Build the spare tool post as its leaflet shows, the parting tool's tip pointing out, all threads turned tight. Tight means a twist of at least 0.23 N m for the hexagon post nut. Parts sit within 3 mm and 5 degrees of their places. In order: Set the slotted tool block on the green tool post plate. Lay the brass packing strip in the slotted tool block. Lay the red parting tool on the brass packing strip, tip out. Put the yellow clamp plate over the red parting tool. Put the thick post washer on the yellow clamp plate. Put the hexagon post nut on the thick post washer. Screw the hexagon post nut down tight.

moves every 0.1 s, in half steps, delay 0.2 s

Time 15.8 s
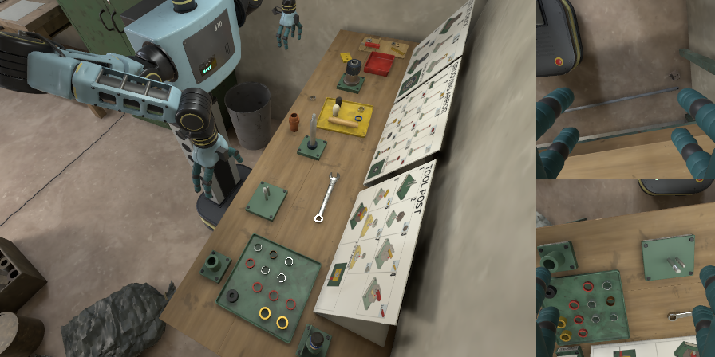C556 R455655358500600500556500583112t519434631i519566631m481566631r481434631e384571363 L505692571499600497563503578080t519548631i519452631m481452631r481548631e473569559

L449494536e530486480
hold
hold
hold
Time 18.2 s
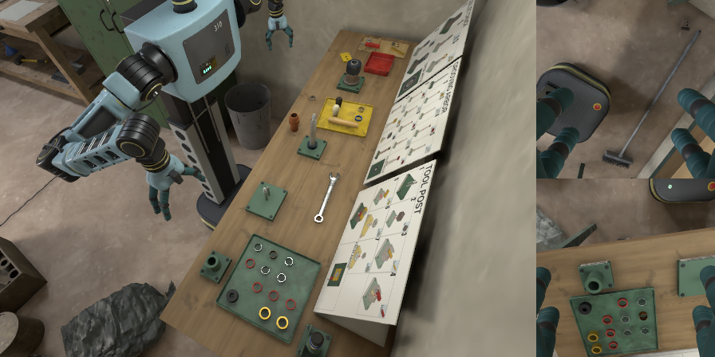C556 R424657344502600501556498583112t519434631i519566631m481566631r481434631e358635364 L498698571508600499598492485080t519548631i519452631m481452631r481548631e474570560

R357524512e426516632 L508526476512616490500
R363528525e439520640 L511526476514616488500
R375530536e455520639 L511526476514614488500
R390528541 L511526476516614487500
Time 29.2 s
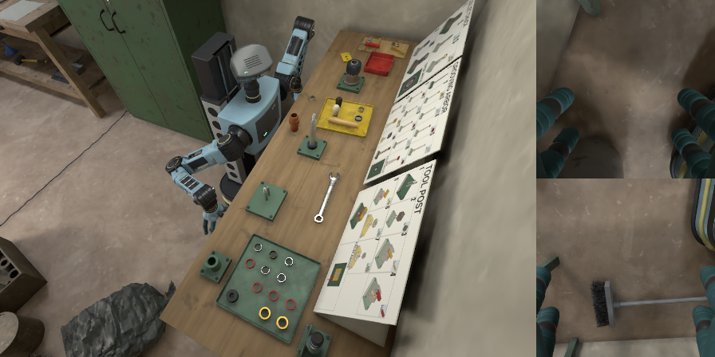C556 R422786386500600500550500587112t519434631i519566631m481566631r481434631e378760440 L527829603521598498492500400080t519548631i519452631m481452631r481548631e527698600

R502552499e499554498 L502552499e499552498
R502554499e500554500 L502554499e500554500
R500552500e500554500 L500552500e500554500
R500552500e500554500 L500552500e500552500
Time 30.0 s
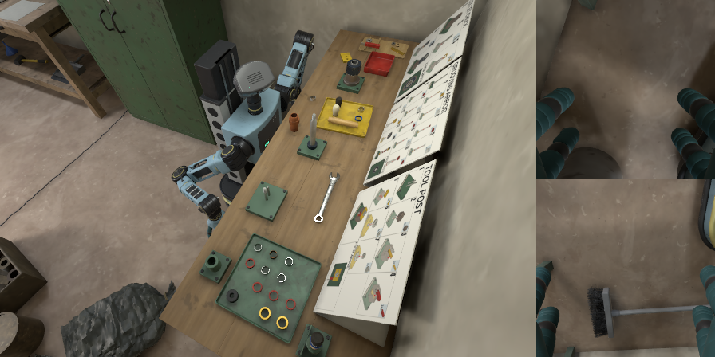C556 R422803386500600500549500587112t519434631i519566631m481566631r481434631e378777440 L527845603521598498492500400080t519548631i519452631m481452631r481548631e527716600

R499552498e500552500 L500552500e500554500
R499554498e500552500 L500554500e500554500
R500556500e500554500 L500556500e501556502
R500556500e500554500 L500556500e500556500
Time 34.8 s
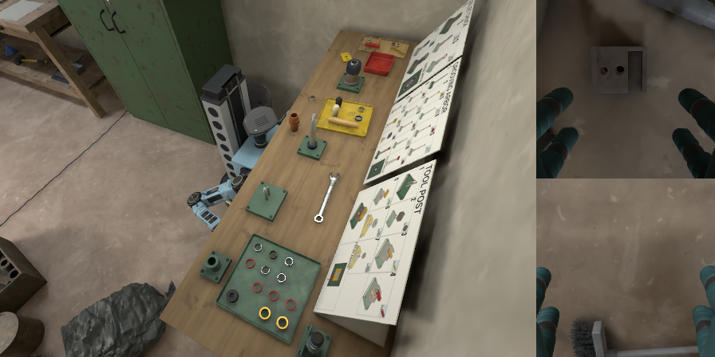C556 R422857386500600500549500587112t519434631i519566631m481566631r481434631e378833439 L606910591520598499493500400081t519549631i519451631m481451631r481549631e553791587

L507500503
hold
hold
hold
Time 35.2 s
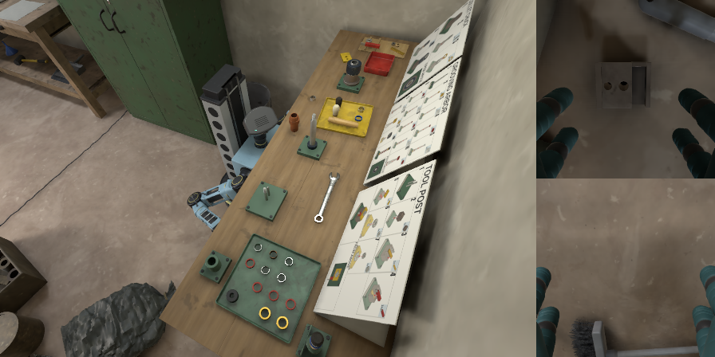C556 R422857386500600500549500587112t519434631i519566631m481566631r481434631e378833439 L607910591520598499493500400081t519549631i519451631m481451631r481549631e554792587

hold
Le489506517
Le479512530
Le472522542
Le466526546
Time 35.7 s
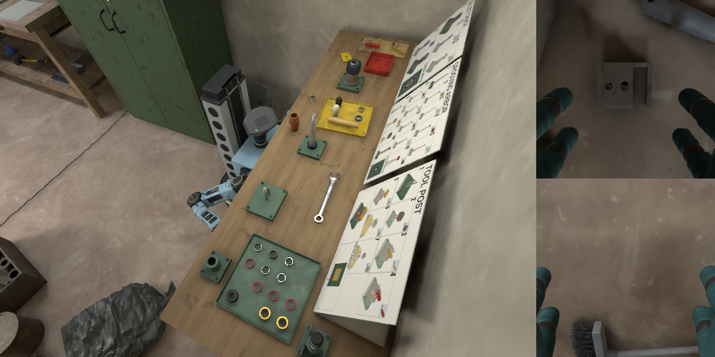C556 R422857386500600500549500587112t519434631i519566631m481566631r481434631e378833439 L607910592520598499493500400081t519549631i519451631m481451631r481549631e552793589

Le461532550
Le455538551
L502506496499500498500e453558552
L508524497e436606559
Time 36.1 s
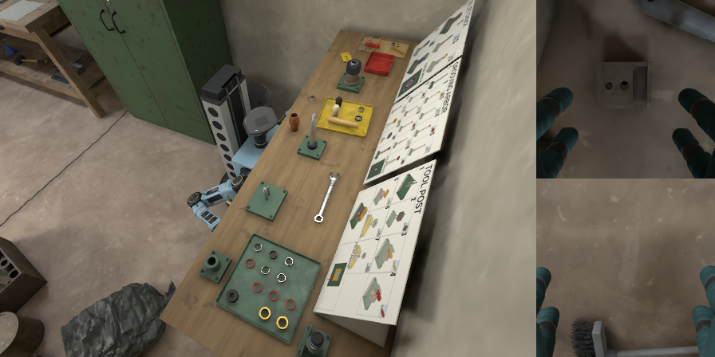C556 R422857386500600500549500587112t519434631i519566631m481566631r481434631e378833439 L607910592520598499493500400081t519549631i519451631m481451631r481549631e546798597

L512544504e417664552
L513564506500498500500e427680524
L513574508502496499500
L511570502502496499500
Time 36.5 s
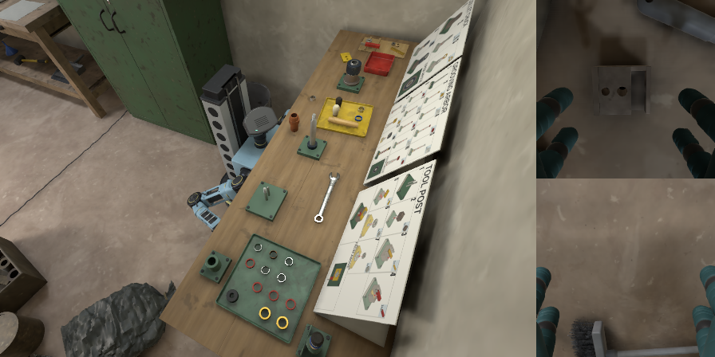C556 R422857386500600500549500587112t519434631i519566631m481566631r481434631e378834439 L609915592520598498493499400081t519549631i519451631m481451631r481549631e535819605

L512562497
L509548496
L508536497
L506528498
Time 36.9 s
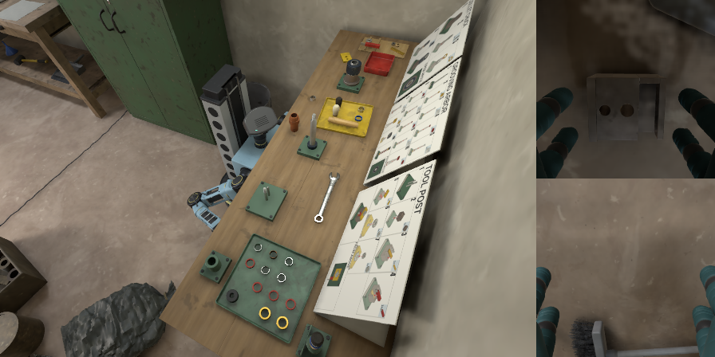C556 R422857386500600500549500587112t519434631i519566631m481566631r481434631e378834439 L611926592520598498495499400081t519549631i519451631m481451631r481549631e533835601

L504520499t500494500i500507500m500507500r500492500
L503514501t500489500i500512500m500512500r500487500
Lt500489500i500512500m500512500
Lt500497500i500506500m500505500r500494500
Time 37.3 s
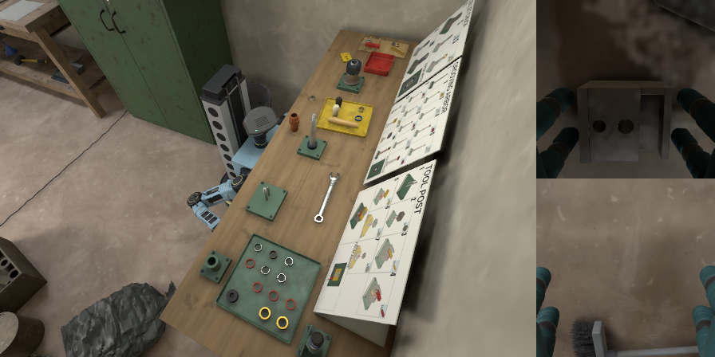C556 R422857386500600500549500587112t519434631i519566631m481566631r481434631e378834439 L611930592520598499494500400067t519541631i519459631m481458631r481541631e534838599

Lt500488498i500521497m500520497r500479497
Lt500476495i500537490m500537490r500462490
Lt500469492i500546484m500545484r500453483
L500500500t500471492
Lt500472493i500544485m500543485r500456484
Lt500474494i500542486m500541487r500458486
L501500502t500476495i500539488m500539488r500461488
L501492502t500477495i500538489m500538489r500462488
L501482502i500537489m500537489r500463489
L498464501t500478496m500536490
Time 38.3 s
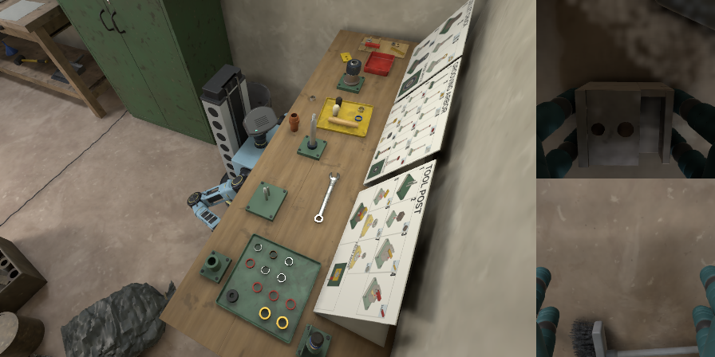C556 R422857386500600500550500587112t519434631i519566631m481566631r481434631e378834439 L611930592520598499494500400059t519538631i519462631m481462631r481538631e534839598

L496444501
R499502498 L486432500
L472424501e496408541
L462428496500500500500e494404538
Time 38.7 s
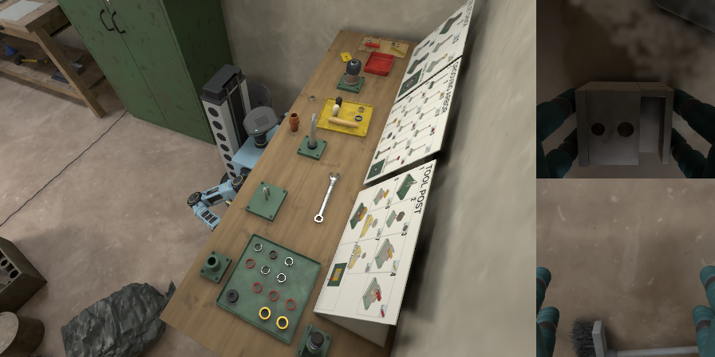C556 R422857386500600500549500587112t519434631i519566631m481566631r481434631e378834439 L610924592521598499495500400059t519538631i519462631m481462631r481538631e533833602

L452444488
L446460483
L440468484e428516528
L431468493e404546525
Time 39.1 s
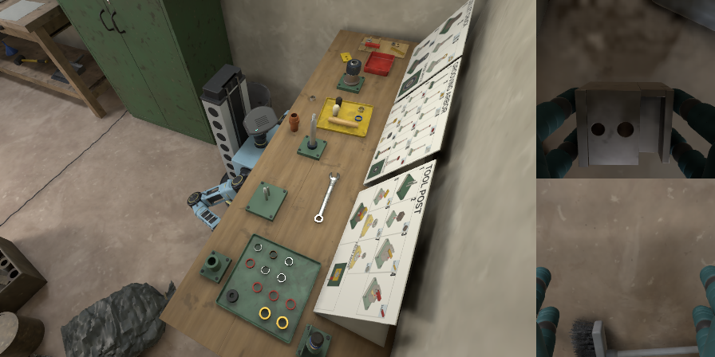C556 R422857386500600500549500587112t519434631i519566631m481566631r481434631e378833439 L604916592521598499495500400059t519538631i519462631m481462631r481538631e529821608

L424468497e389560517
L422470498e391556509
L432474499e407548501
L456482498e444528498
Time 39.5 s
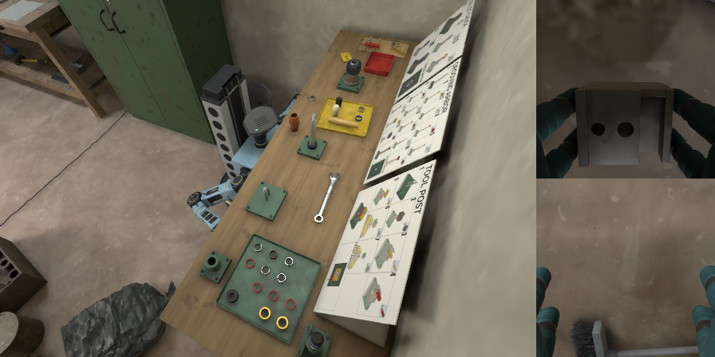C556 R422857386500600500550500587112t519434631i519566631m481566631r481434631e378833439 L593913590520598499494500400059t519538631i519462631m481462631r481538631e513828612

L478488500
L493490500
hold
hold
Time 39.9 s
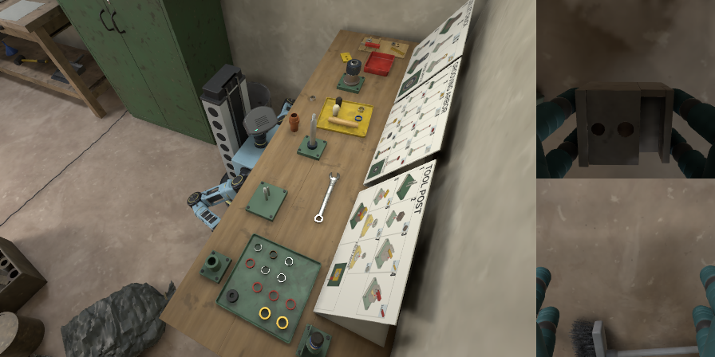C556 R422857386500600500550500587112t519434631i519566631m481566631r481434631e378833439 L586911590521598499495500400059t519538631i519462631m481462631r481538631e505832612

hold
R499498498 L499490498
R499492498e500490500 L500484500e498490501
R500482500e500480500 L500474500e498480501
R500472500e499468503 L500464500e498468501
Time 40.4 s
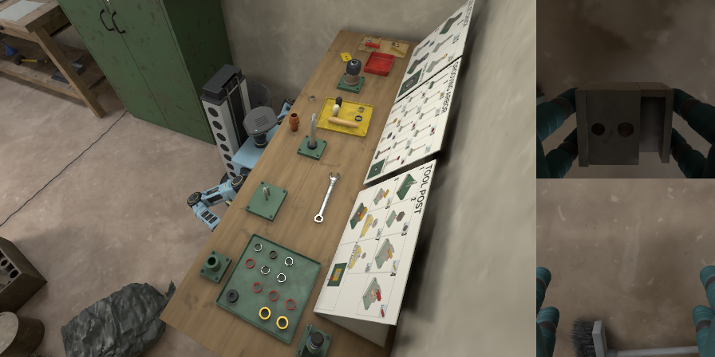C556 R422857386500600500549500587112t519434631i519566631m481566631r481434631e378833439 L586910590521598499495500400059t519538631i519462631m481462631r481538631e505832612

R500462500e499458503 L500456500e500458500
R499452498e500450500 L500446500e498450501
R499444498e501446497 L500436500e497446499
R499434498e501442494 L499424498e496442501
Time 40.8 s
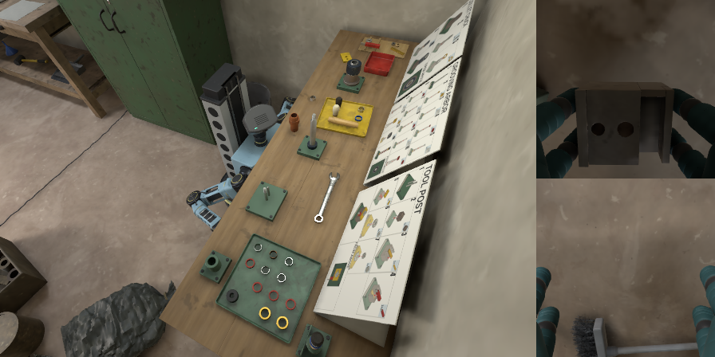C556 R422851386500600500549500587112t519434631i519566631m481566631r481434631e378827439 L586905590520598499495500400059t519538631i519462631m481462631r481538631e505826612

R500434500e499440496 L499424498e496438501
R500436500e501440497 L500428500e497438502
R500442500e500442500 L500434500e498440501
R499444498e500442500 L500434500e498440501
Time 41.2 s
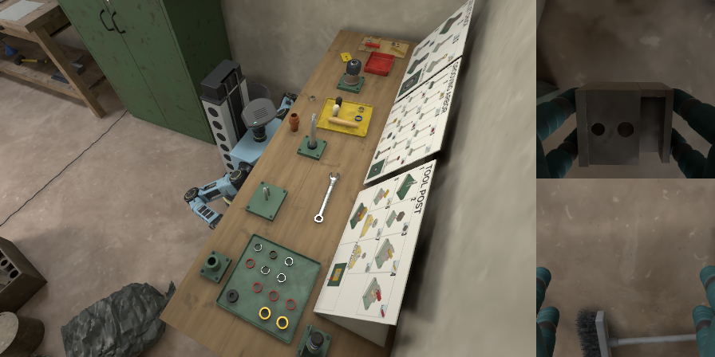C556 R422841386500600500549500587112t519434631i519566631m481566631r481434631e378818438 L586895590521598499495500400059t519538631i519462631m481462631r481538631e505816612

R499444498e500442500 L500434500e498442501
R499444498e500442500 L500434500e498442501
R499446498e498442501 L500436500e498442501
R497448499e499444503 L500440500e498444501
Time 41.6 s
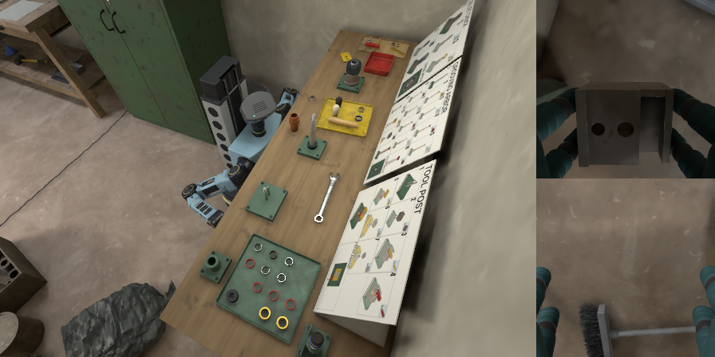C556 R422832386500600500549500587112t519434631i519566631m481566631r481434631e378808438 L586886590521598499495500400059t519538631i519462631m481462631r481538631e505807612

R497446499e500446500 L498438501e498444501
R500446500e500448500 L497438499e497446499
R500446500e500446500 L499438498e498444501
R500448500e500446500 L499440498e498446501
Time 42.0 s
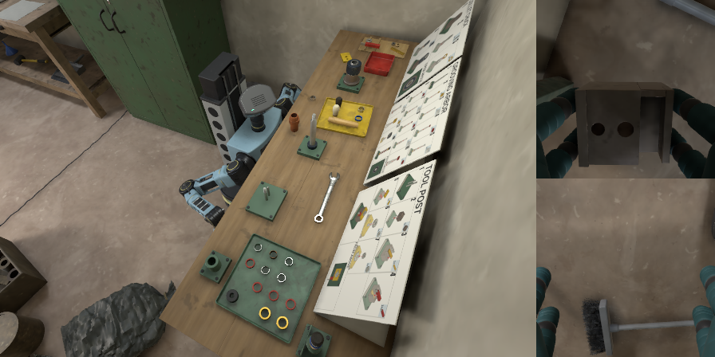C556 R422821386500600500550500587112t519434631i519566631m481566631r481434631e378799438 L586875590521598499495500400059t519538631i519462631m481462631r481538631e505798612

R499450498e500448500 L500442500e498446501
R499450498e501448502 L500442500e498448501
R499448498e500446500 L500438500e498444501
R499448498e501446502 L500438500e498446501
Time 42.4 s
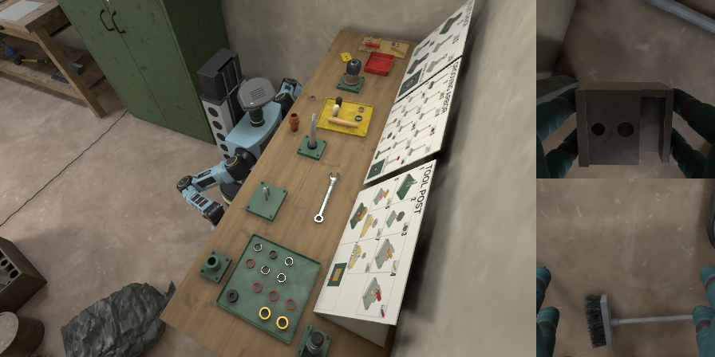C556 R422814386500600500550500587112t519434631i519566631m481566631r481434631e378791438 L586868590521598499495500400059t519538631i519462631m481462631r481538631e505789612

R499448498e501444502 L499438498e498444501
R499444498e500444500 L499434498e498442501
R499444498e500444500 L499434498e498442501
R497444499e500444500 L500434500e498442501
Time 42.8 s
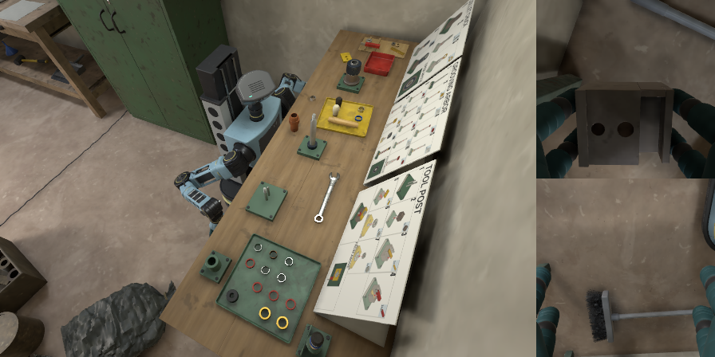C556 R422804386500600500549500587112t519434631i519566631m481566631r481434631e378782438 L586858590521598499495500400059t519538631i519462631m481462631r481538631e505780612

R497448499e501444502 L500438500e498444501
R499446498e500444500 L500438500e498444501
R499446498e500444500 L499438498e498444501
R499446498e500444500 L499436498e498444501
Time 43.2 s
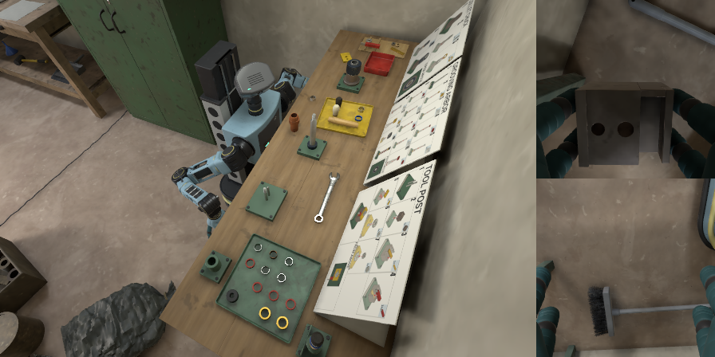C556 R422796386500600500549500587112t519434631i519566631m481566631r481434631e378773438 L586850590521598499495500400059t519538631i519462631m481462631r481538631e505771612

R499448498e501446502 L497438499e498444501
R499452498e501446504 L498444501e500444500
R500460500e500448507 L498452501e502448499
R500470500e500460507 L499462498e502460499
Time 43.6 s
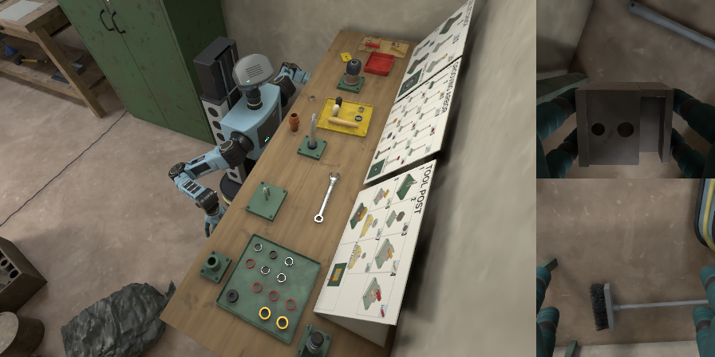C556 R422787386500600500549500587112t519434631i519566631m481566631r481434631e378764438 L586841590521598499495500400059t519538631i519462631m481462631r481538631e505762612

R500480500e501474504 L499472498e501474502
R497490499
hold
hold
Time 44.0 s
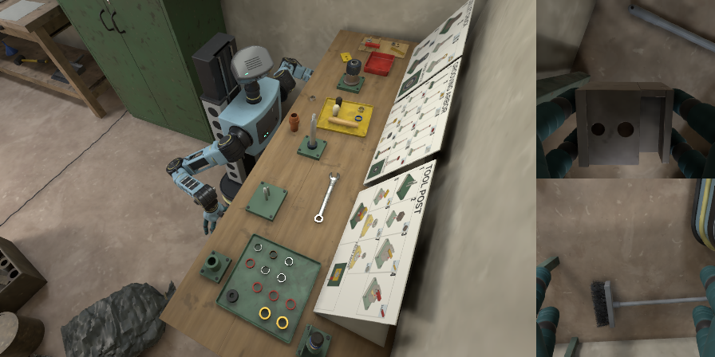C556 R422782386500600500549500587112t519434631i519566631m481566631r481434631e378758439 L586836590520598499495500400059t519538631i519462631m481462631r481538631e505757612

R499500498
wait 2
L481490500e476512496
L462488504e450524492
L435486507e417538483
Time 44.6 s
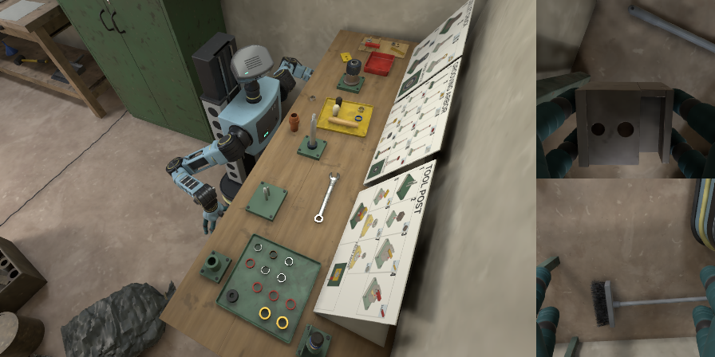C556 R422782386500600500550500587112t519434631i519566631m481566631r481434631e378758439 L584836590521598499495500400059t519538631i519462631m481462631r481538631e505757612

L418484510e396544472
L404482515e382542462
L397482517e376536452
L392476521e375532441
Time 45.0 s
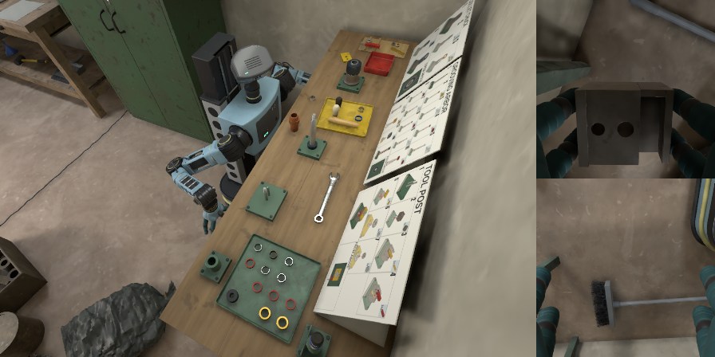C556 R422782386500600500549500587112t519434631i519566631m481566631r481434631e378758439 L572834592521598499495500400059t519538631i519462631m481462631r481538631e489764608

L391474523e379526431
L392472525e385522422
L393472527e395516416
L394470528e403512410
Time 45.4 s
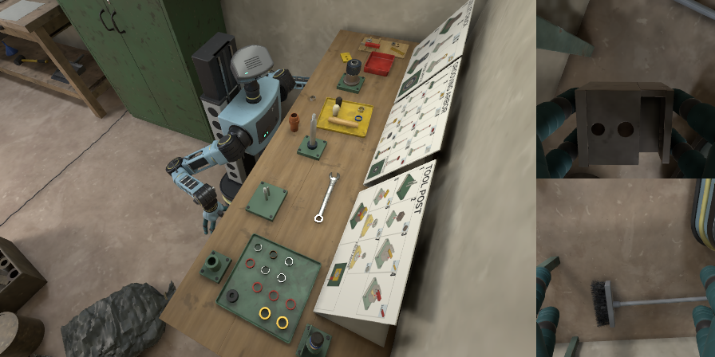C556 R422782386500600500550500587112t519434631i519566631m481566631r481434631e378758439 L556831596521598499495500400059t519538631i519462631m481462631r481538631e469768598

L395468530e414508405
L402468528e429508406
L409470529e444510410
L423474524e460512421
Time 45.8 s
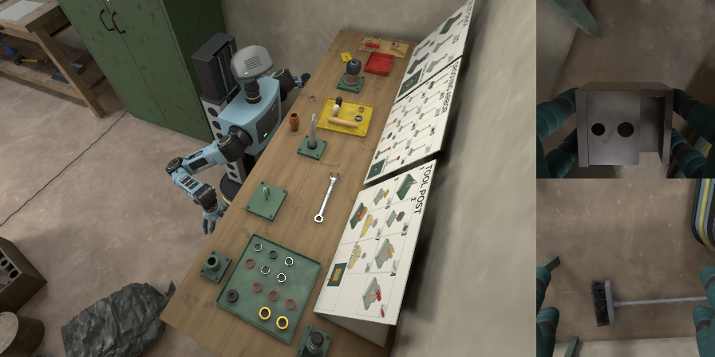C556 R422782386500600500549500587112t519434631i519566631m481566631r481434631e378758439 L538826601521598499495500400059t519538631i519462631m481462631r481538631e454770583

L437478520e475512435
L460484512
hold
hold
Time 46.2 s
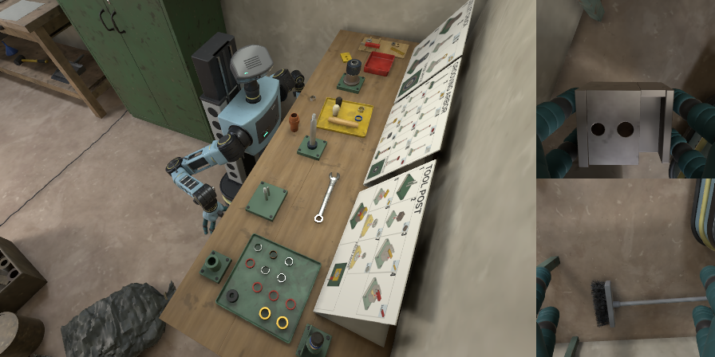C556 R422782386500600500549500587112t519434631i519566631m481566631r481434631e378758439 L529824604521598499495500400059t519538631i519462631m481462631r481538631e449772571

hold
hold
R501498497
R501494497 L500488500
R500488500e500488500 L500482500e497486499
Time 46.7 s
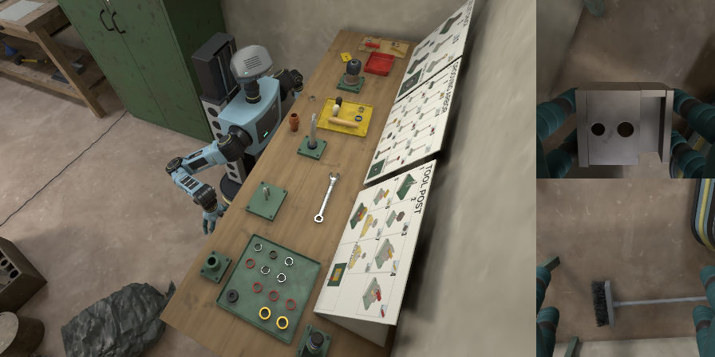C556 R422782386500600500549500587112t519434631i519566631m481566631r481434631e378758439 L528824605521598499495500400059t519538631i519462631m481462631r481538631e449772571

R500480500e499478503 L500472500e499476498
R500470500e499466503 L499464498e499466498
R502462499e500460500 L499456498e499458498
R502454499e500452500 L499448498e497450499
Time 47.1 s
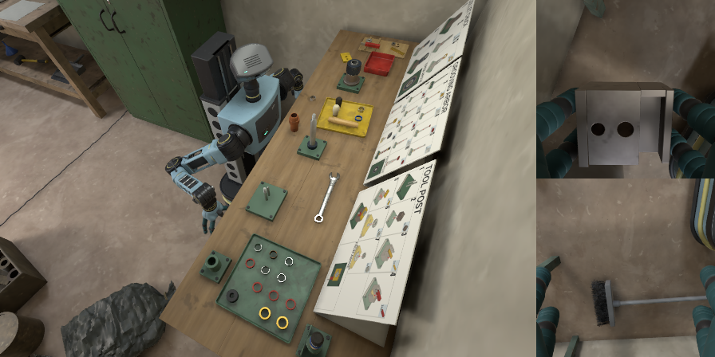C556 R422778386500600500549500587112t519434631i519566631m481566631r481434631e378755439 L528820605521598499495500400059t519538631i519462631m481462631r481538631e449769571

R502446499e500446500 L500440500e498444501
R499438498e501442497 L500432500e498440501
R499432498e499440496 L500424500e498438504
R501434497e499442496 L502426499e498438504
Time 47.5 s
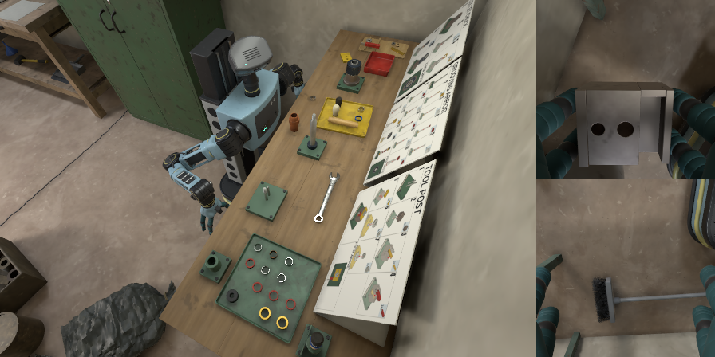C556 R422769386500600500549500587112t519434631i519566631m481566631r481434631e378747439 L528811605521598499495500400059t519538631i519462631m481462631r481538631e448761571

R502438499e499442496 L502430499e498438504
R502442499e499442498 L502436499e498440501
R500444500e500442500 L499438498e497442499
R499444498e500444500 L499438498e497442499
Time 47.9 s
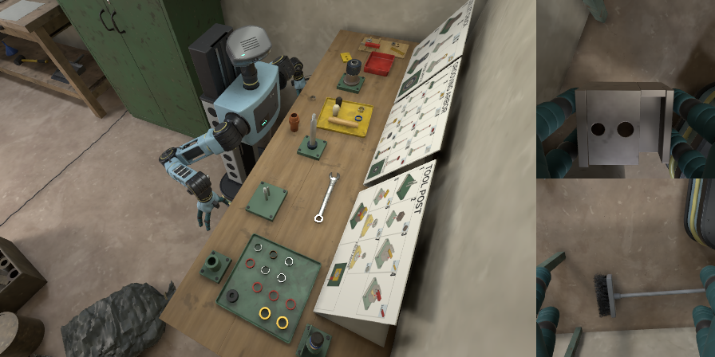C556 R422760386500600500550500587112t519434631i519566631m481566631r481434631e378738438 L528802605521598499495500400059t519538631i519462631m481462631r481538631e448751571

R499444498e500444500 L499436498e497442499
R501446497e500444500 L500438500e500442500
R502444499e500442500 L500438500e500442500
R502442499e500442500 L502436499e498442501
